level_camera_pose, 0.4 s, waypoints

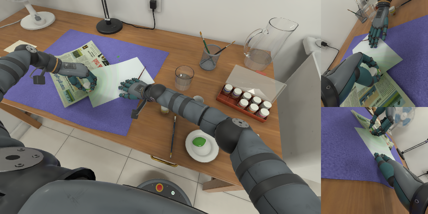R -106 560 385, -4 98 21, -78 -17 61, 31, tips 56 104 74, 28 144 96, 5 154 101, -17 144 98, -40 123 85. L -323 502 414, 1 100 0, -92 1 -39, 19, tips 16 -31 124, 24 -62 126, 6 -66 127, -10 -43 56, -22 -42 51. Camera 1281, 0 85 53, 100 0 0
R474640346496598521422483561031t500500500i500500500m500500500r500500500l500500500 L419626353501600500408501461019t500500500i500500500m500500500r500500500l500500500

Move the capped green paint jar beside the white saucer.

R475643345502599517422491562016i502489510m501486513 L418626353500600499408500461004t501480493i498511496m500515494r500501501l501500500
